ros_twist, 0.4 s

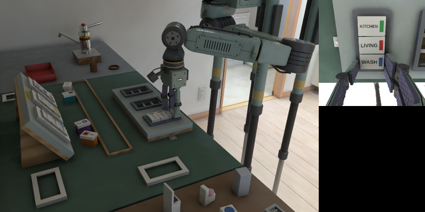R 520 190 60, 0 0 -100, -2 -100 0, 48. Base. Camera 946 974 540, -38 -80 -47, -90 43 0

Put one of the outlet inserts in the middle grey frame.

twist: {linear: {x: 0.001, y: 0.000, z: 0.006}, angular: {x: 0.00, y: -0.01, z: 0.00}}
gripper: {position: 0.053}
cmd_vel: {linear: {x: 0.000, y: 0.000}, angular: {z: 0.000}}
